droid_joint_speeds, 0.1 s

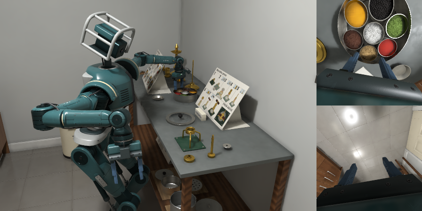R joints 67 111 -59 107 -96 85 -111, 300 -609 1002, 18 -28 -94, 94 34 7, 76. L joints 37 91 -44 65 -85 83 -61, 330 687 876, 2 -1 -100, -57 -82 -1, 60. Torso joints 341. Base. Camera 545 -1384 1621, -16 90 -40, 98 18 0

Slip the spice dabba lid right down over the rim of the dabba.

[0.00, -0.01, 0.01, 0.00, 0.00, 0.01, 0.00, 0.31, -0.02, 0.47, -0.08, 0.99, 0.22, -0.26, 0.91, 0.54, -0.001, 0.000, 0.000, 0.00]
